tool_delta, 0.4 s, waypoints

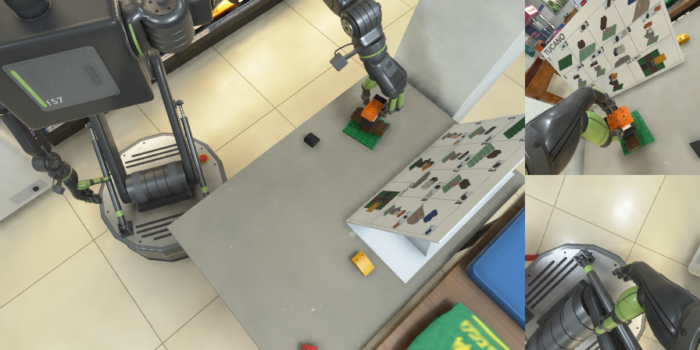R -597 1244 491, 75 63 21, -51 74 -44, 96, tips 15 -12 123, 21 106 124, 4 106 125, -13 107 122, -28 104 102. L 262 759 514, 0 100 -2, -78 1 63, 30, tips 15 -23 125, 24 -68 125, 7 -68 125, -10 -43 56, -22 -42 51. Base. Camera 1624, -1 92 40, 100 2 0

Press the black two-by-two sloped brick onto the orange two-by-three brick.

R500500500t500500500i500500500r500500500 L502501481500500500515t500506500i500491500m500491500r500502506l501502505 B500500500
